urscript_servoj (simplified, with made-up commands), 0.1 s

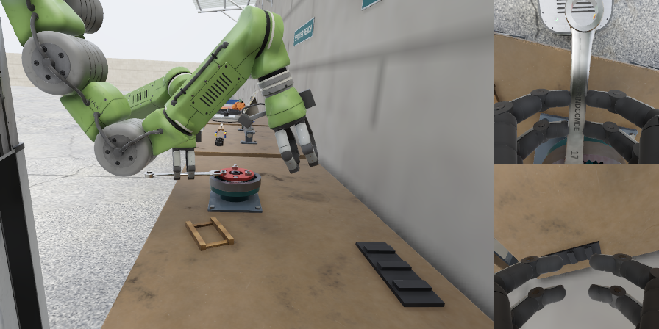R joints 18 19 4 115 118 150 40, 547 -352 197, 40 -13 -91, 48 87 8, 25, tips 18 -21 131, 18 21 130, -18 20 131, -18 -20 131. L joints -40 -24 58 79 118 148 65, 355 -21 78, 1 2 -100, 6 100 2, 11, tips 19 14 129, 18 -12 129, -18 -14 129, -18 13 129. Torso joints 783. Base. Camera 257 -848 346, 31 91 -26, 95 -31 5
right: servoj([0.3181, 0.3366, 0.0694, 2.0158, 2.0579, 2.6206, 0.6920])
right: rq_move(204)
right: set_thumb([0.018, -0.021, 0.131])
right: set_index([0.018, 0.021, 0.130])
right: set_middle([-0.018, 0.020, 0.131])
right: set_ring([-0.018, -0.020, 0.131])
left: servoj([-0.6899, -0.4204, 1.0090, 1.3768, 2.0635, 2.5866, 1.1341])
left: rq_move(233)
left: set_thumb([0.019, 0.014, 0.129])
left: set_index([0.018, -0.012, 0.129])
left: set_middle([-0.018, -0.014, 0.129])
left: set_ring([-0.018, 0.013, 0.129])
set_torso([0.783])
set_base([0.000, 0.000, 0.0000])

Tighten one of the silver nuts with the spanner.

right: set_ring([-0.018, -0.020, 0.130])
left: servoj([-0.6749, -0.4379, 1.0236, 1.3784, 2.0651, 2.5846, 1.0902])
left: rq_move(255)
left: set_thumb([0.019, 0.001, 0.119])
left: set_index([0.018, 0.010, 0.114])
left: set_middle([-0.018, 0.010, 0.113])
left: set_ring([-0.018, -0.011, 0.114])
set_base([0.000, 0.000, -0.0001])
